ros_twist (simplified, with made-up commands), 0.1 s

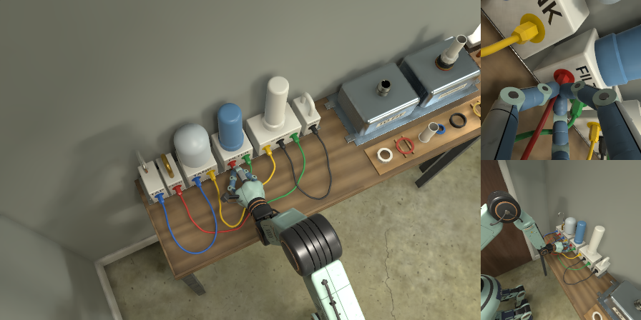R 624 12 64, 92 -1 -39, 18 -87 46, 2, tips 0 -10 145, 5 3 144, -10 4 145. Base. Camera 174 210 1414, 33 -15 -93, -44 -90 -1

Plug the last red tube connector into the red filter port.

twist: {linear: {x: -0.068, y: -0.001, z: 0.001}, angular: {x: 0.00, y: 0.00, z: 0.00}}
gripper: {position: 0.000}
thumb: {thumb_x: 0.000, thumb_y: 0.000, thumb_z: 0.000}
index: {index_x: 0.000, index_y: 0.000, index_z: 0.000}
middle: {middle_x: 0.000, middle_y: 0.000, middle_z: 0.000}
cmd_vel: {linear: {x: 0.003, y: 0.000}, angular: {z: 0.00}}
